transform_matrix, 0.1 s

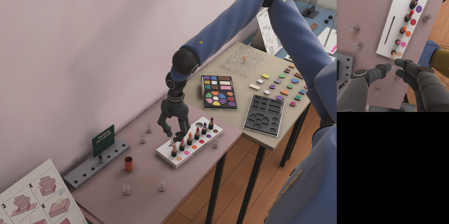R 637 -92 160, -3 3 -100, -99 -12 2, 7, tips 0 -14 175, 15 13 177, -15 18 178. Camera 105 819 1211, 39 -64 -66, -83 -56 4
matrix: 0.123 -0.992 -0.027 0.637 -0.992 -0.124 0.025 -0.092 -0.028 0.024 -0.999 0.160; gripper: 0.007; thumb: 0.000 -0.014 0.175; index: 0.015 0.013 0.177; middle: -0.015 0.018 0.178

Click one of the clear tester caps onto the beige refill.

matrix: 0.111 -0.993 -0.032 0.637 -0.994 -0.111 0.018 -0.106 -0.021 0.030 -0.999 0.154; gripper: 0.000; thumb: 0.000 0.008 0.164; index: 0.015 -0.003 0.170; middle: -0.015 -0.002 0.169
